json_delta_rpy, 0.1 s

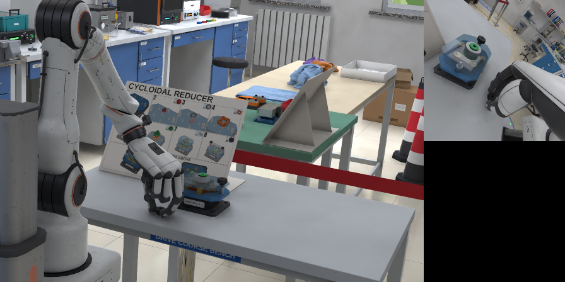R 421 -87 872, -1 0 -100, -10 -99 0, 22, tips 22 41 177, 34 85 178, 9 83 178, -14 57 94, -30 56 84. Base. Camera -1169 -852 1565, 89 36 -27, 39 -92 7

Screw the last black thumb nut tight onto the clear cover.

{"arm": {"position": {"x": 0.7, "y": -0.3, "z": 17.8}, "rotation": {"roll": 0.2, "pitch": 0.0, "yaw": 1.0}, "grip": 0.03, "thumb": {"thumb_x": 1.1, "thumb_y": 6.0, "thumb_z": -2.0}, "index": {"index_x": -1.0, "index_y": -3.0, "index_z": -1.0}, "middle": {"middle_x": 0.0, "middle_y": -2.2, "middle_z": -0.8}, "ring": {"ring_x": 0.1, "ring_y": 0.3, "ring_z": -3.6}, "little": {"little_x": 0.0, "little_y": 0.0, "little_z": -3.0}}}
